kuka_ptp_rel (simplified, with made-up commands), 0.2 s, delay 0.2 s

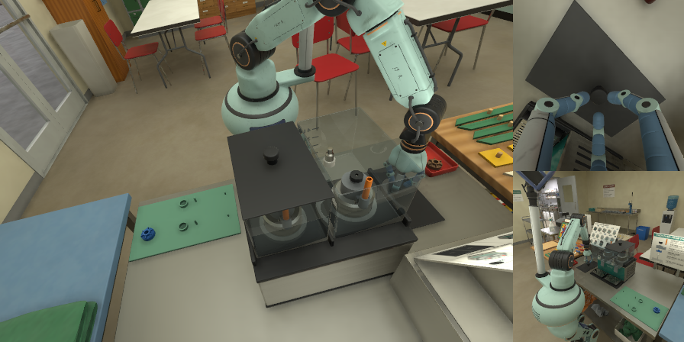R joints -34 48 89 -8 36 28, 440 313 786, 0 0 -100, 98 21 0, 32, tips 0 -24 146, 21 12 146, -21 12 147. Torso joints 269. Base. Camera 868 -132 1418, -71 5 -70, 21 97 -15

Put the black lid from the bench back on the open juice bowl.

PTP_REL {A1 -0.01, A2 0.07, A3 -0.03, A4 -0.01, A5 -0.03, A6 0.03}
GRIP(49.8)
SET_thumb({thumb_x 0.0, thumb_y -6.0, thumb_z 0.0})
SET_index({index_x 5.5, index_y 3.2, index_z 0.0})
SET_middle({middle_x -5.5, middle_y 2.5, middle_z 0.0})
